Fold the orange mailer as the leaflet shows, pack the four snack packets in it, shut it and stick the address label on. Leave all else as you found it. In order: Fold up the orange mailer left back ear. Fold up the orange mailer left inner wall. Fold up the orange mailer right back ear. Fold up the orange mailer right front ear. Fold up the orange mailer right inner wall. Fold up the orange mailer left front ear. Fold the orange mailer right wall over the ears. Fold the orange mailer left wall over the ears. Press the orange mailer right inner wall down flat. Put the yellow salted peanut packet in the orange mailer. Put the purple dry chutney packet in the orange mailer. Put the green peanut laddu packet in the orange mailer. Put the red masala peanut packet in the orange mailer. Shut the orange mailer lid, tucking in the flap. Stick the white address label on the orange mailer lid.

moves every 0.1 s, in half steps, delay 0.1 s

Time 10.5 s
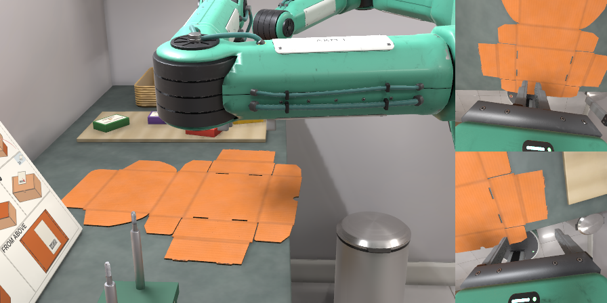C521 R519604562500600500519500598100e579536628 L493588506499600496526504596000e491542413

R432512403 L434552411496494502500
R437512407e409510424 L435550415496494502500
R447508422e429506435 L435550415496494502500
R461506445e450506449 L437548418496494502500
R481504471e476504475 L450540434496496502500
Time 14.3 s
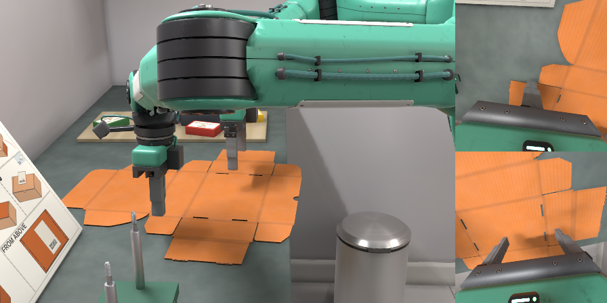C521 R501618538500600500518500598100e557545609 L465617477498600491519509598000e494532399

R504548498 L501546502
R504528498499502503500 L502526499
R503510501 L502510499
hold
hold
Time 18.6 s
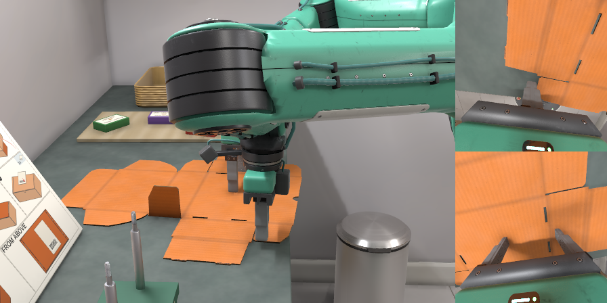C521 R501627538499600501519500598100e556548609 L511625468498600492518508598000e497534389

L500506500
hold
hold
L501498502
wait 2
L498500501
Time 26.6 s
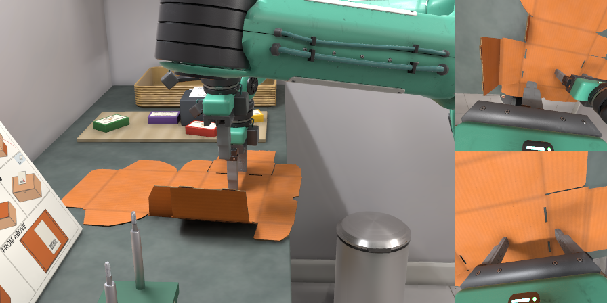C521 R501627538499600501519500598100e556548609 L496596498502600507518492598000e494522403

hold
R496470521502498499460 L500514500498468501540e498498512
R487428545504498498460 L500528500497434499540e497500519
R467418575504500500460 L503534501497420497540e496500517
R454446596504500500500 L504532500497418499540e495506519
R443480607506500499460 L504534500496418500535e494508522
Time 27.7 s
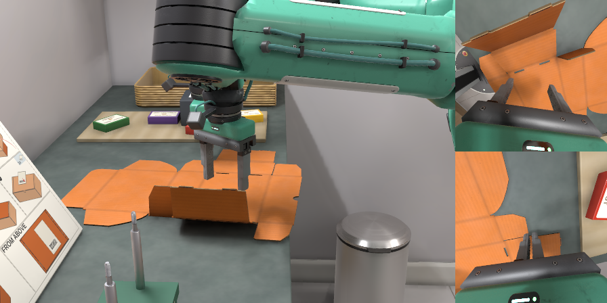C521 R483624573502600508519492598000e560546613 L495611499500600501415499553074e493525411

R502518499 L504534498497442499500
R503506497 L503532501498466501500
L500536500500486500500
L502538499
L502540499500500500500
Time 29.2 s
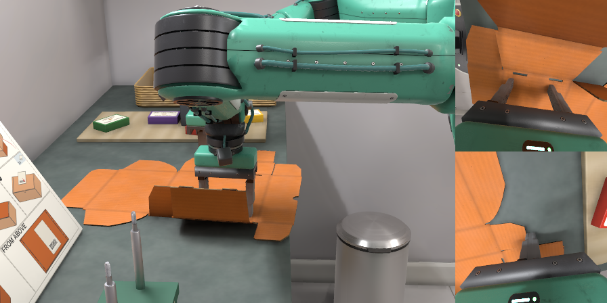C521 R482623571501600509520491598000e559545611 L496626499500600499402500519074e491532415

R495452458492498501500
R492458447490500502500
R490472435486500502500e483496481
R488488427484500503500e482502479
R488508431484500503500
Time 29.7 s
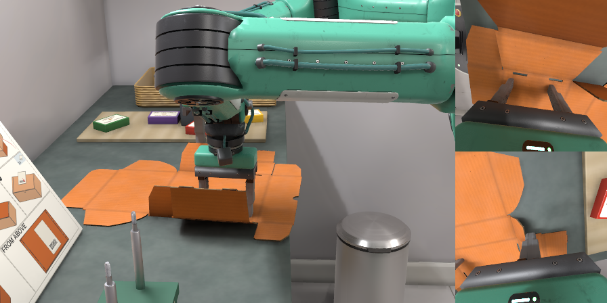C521 R479613560500600501519499598000e556542608 L495626499500600500402500519074e491532415

R490524437486500502500
R493538449487500501500
R496546460490500502500
R497548477
R497542488496500502500
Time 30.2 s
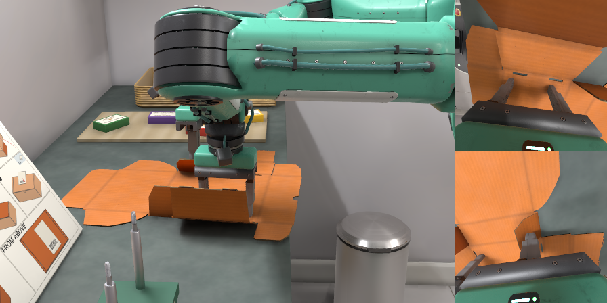C521 R477621546498600490519510598000e552550604 L495626499500600500402500519074e491532415

R500530496
R502510499500500500500
R511462500504500500500e496472502
R522416501508500499500e503444512
R543396510508500499500e516436528 Le499512503
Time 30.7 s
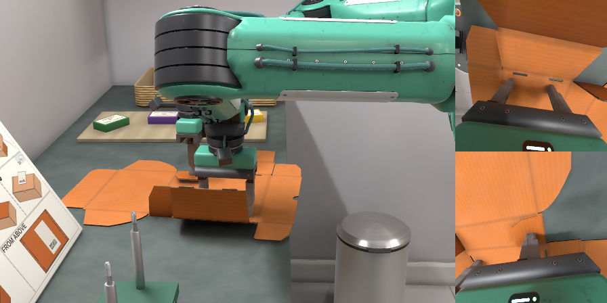C521 R478621545498600491519509598000e553546605 L495626499500600500402500519074e491532415

R568414521508500499500
R592454537509500496500
R607488548509500496500
R613516550509500496500
R613528550508500499500e567500556
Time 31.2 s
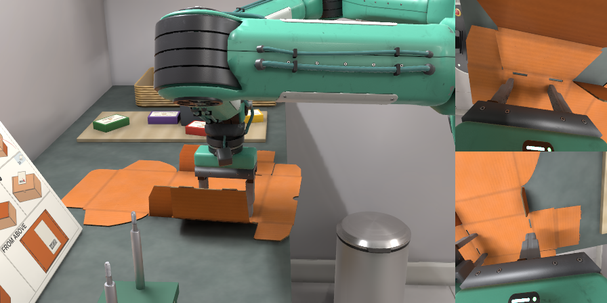C521 R499607553499600499520501598000e567539619 L495626499500600500402500519074e491532415

R609538547507500497500
R606544544509500496500
R592564537509500496500
R573576528507500497500
R542564517506500498500
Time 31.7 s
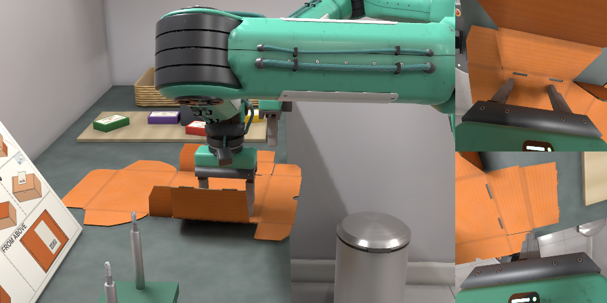C521 R523617562500600506519494598000e580541629 L495626499500600500402500519074e491532415

R516538506e499512498
R502516499
R499504498
hold
hold
R497500488
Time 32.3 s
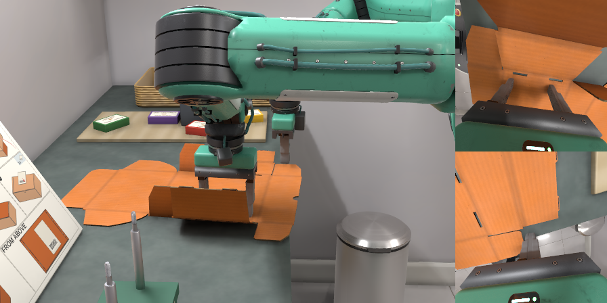C521 R529627564501600509519491598000e583545630 L495626499500600500402500519074e491532415

R496496480
R494484481500498500500
R497470488
R497456484496500502500
R495452474494500502500
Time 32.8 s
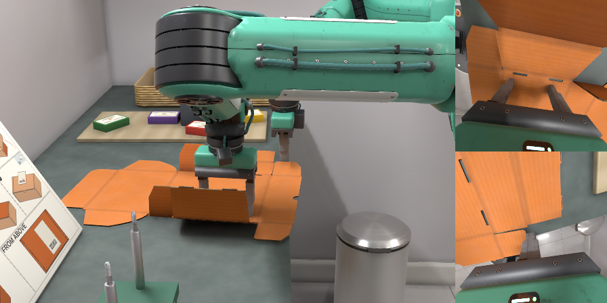C521 R528623562502600509519491598000e580543628 L495626499500600499402500519074e491532415

R492454462492500501500
R491458449490500502500
R489472439486500504500e474492485
R488488431484500503500
R487512429484498503500
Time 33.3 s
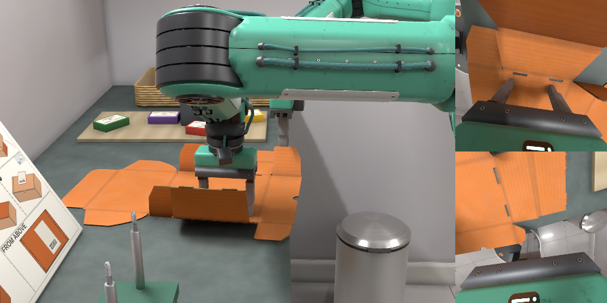C521 R526612551500600502519498598000e576540626 L495626499500600500402500519074e491532415

R487536434484498503500
R491542447486500504500
R497546462490500502500
R499546477494500501500
R499542487
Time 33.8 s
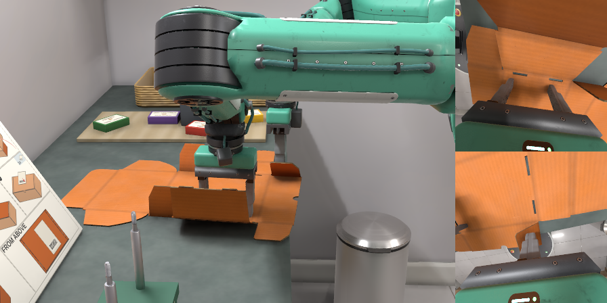C521 R524620538498600491519509598000e570547622 L495626499500600500402500519074e491532415

R498530494
R499508498
R492460501503500501500e492468497
R484414509506500499500
R480396535509500501500
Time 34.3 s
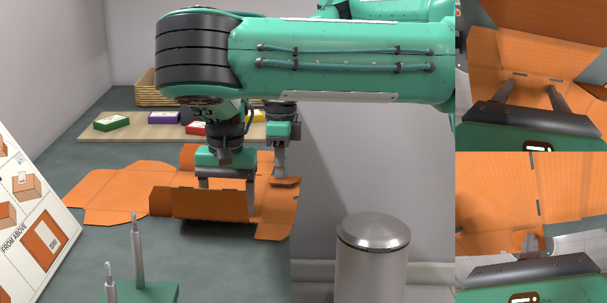C521 R522620537498600491519509598000e569545620 L495626499500600500402500519074e491532415

R483416566510500498500
R485454598510500498500
R486486615508500499500
R485508624508500499500e559494536
R480518622510500498500
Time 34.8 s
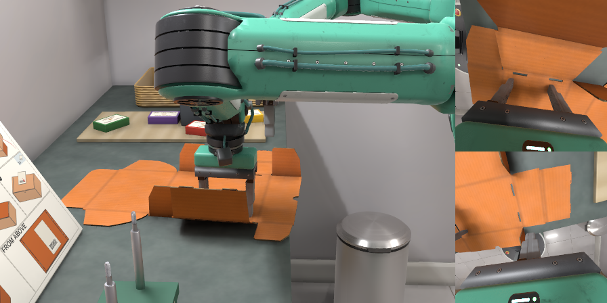C521 R518606559499600499519501598000e582538629 L495626499500600500402500519074e491532415

R469532611510500498500
R461548602510500498500
R460572584508500499500
R466584562509500501500e489530494
R480572535e483522490
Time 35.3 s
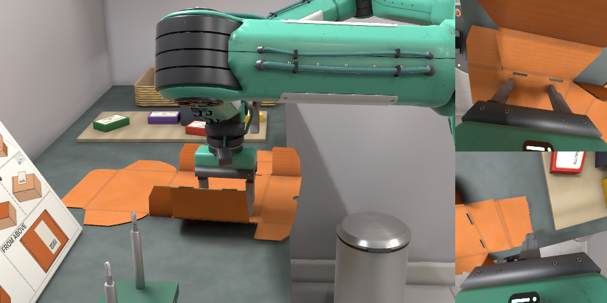C521 R511619586502600506519494598000e585543631 L496626499500600500402500519074e491533414

R491542510
R499518498
hold
hold
R500500485
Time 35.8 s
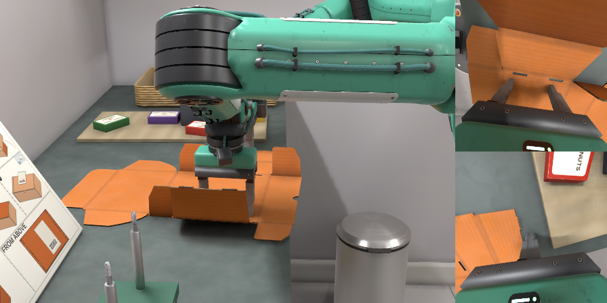C521 R509627589501600508519492598000e584545631 L495626499500600500402500519074e491532415

R500498474
R499486477
R499470487
R499456483
R497450473496500500500
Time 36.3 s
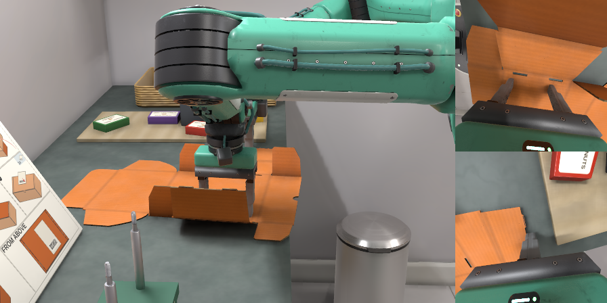C521 R509623586501600509519491598000e583543630 L495626499500600499402500519074e491532415

R494454459494500501500
R491458449492500501500
R491470439490500502500
R490486435488500503500e474498485
R491510439486500502500
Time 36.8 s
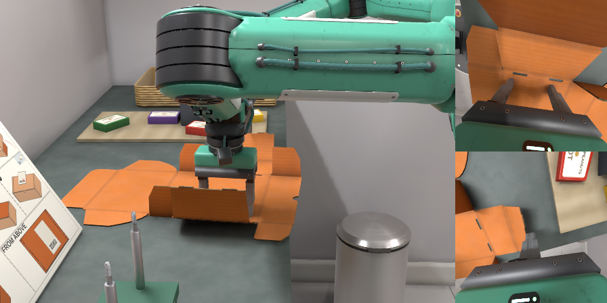C521 R507612576500600504519496598000e579540628 L495626499500600499402500519074e491532415

R492520451486500502500
R496506469484500503500
R498482481484500503500
R496462476482500503500
R493456457482500503500
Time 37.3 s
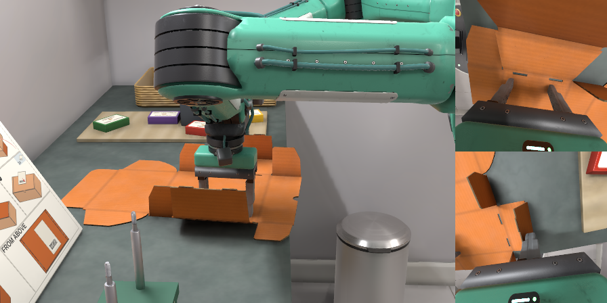C521 R505612567498600491519509598000e579542628 L495626499500600500402500519074e491532415

R490460441482500503500
R488470431482500503500e479496487
R488486425484500503500
R489496422488500503500
R488510427
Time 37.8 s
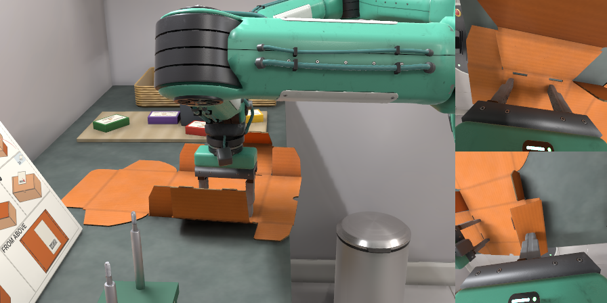C521 R502605552495597477519523595000e575542625 L495626499500600500402500519074e491532415

R493510438
R509470475504500498500
R529428507510500498500
R562424523513500499500e528448521
R592454522514500496500e540458528
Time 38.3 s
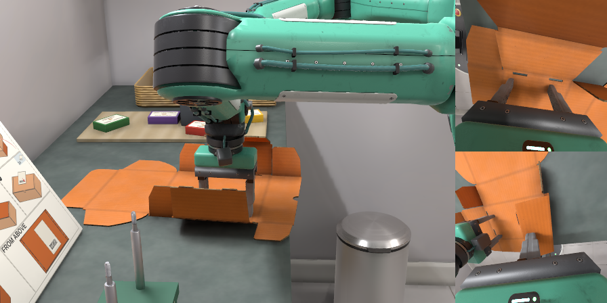C521 R504597542495598479519521596000e571537623 L496626499500600500402500519074e491532415

R608490515514500496500e546476532
R612514507512500497500
R606540498514500496500
R596560490514500496500
R577582487514500496500
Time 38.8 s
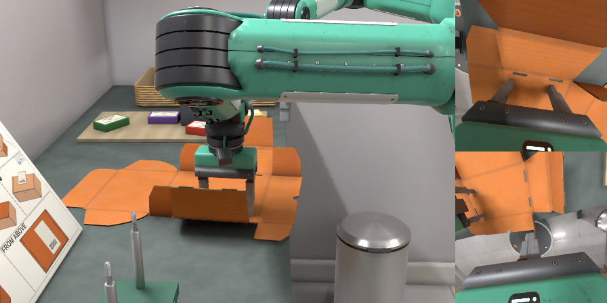C521 R532599544497600491519509598000e580536628 L496626499500600500402500519074e491532415

R555592487512500497500
R532584493509500496500e477538486 Le498510505
R514564496507500497500e479524487
R502534499e488514492 Le499506507
R499512498
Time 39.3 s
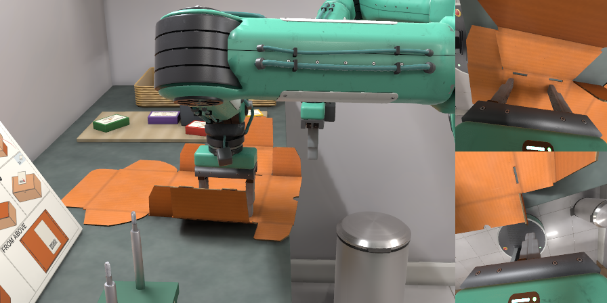C521 R542619541500600500520500598000e575544625 L496626499500600500402500519074e491532415

hold
hold
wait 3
R497500499
hold
hold
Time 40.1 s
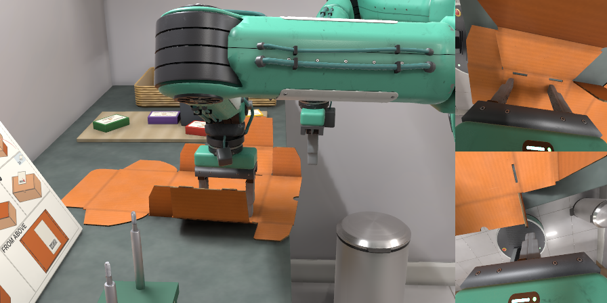C521 R541619541500600500519500598000e575544625 L496626499500600500402500519074e491532415

hold
R502466499500498500540 L505492496500506500460
R499436498500498500540 L508466492498516501460
R482426494500500500540 L518448486495538504460
R465436489500500500540 L532446478492558506460
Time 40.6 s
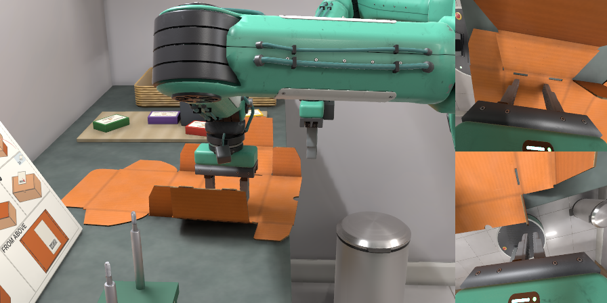C521 R540611541500600500519500598032e575539625 L496622498500600499404500527034e492528413

R444456487500500500530 L542458471490570507500
R429478487e464484472 L546472465490572507500e506468493
R422492485 L549482462489572505500e506474493
R422496485 L550486459489570505500e506474489
R424504485 L547490456492570506500e507480482
